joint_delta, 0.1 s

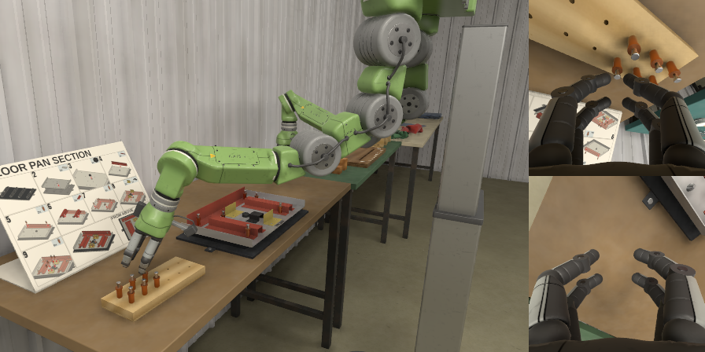R joints 0 -6 44 74 119 149 76, 494 -195 969, 0 0 -100, 73 69 -1, 43, tips 19 -30 147, 18 30 147, -18 29 146, -18 -29 146. L joints 47 5 43 47 33 -85 -86, 499 592 923, 37 19 -91, -45 89 0, 15, tips 19 15 146, 18 -16 147, -18 -15 146, -18 16 146. Torso joints 826. Base. Camera -124 1178 1352, 45 -85 -27, -88 -47 2

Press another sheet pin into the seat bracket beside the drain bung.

R500500500500500500500499t500500500i500500500m500500500r500500500 L501502491498496513493494t500497499i500505498m500505498r500495498 B500500500
